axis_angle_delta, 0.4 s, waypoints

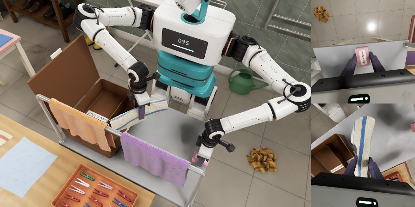R 404 -79 176, 0 0 -100, 64 77 0, 43. L 429 252 58, 0 0 -100, 100 5 0, 50. Base. Camera 950 232 1066, -56 -24 -79, -44 90 4

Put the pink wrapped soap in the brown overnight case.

right position: 1.1 -2.9 0.0; rotation: 0.02 0.00 1.00 13.4; gripper: 4.1
left position: 0.0 0.0 0.0; rotation: -0.68 0.53 0.50 0.1; gripper: 4.7
base: 0.0 0.0 0.0
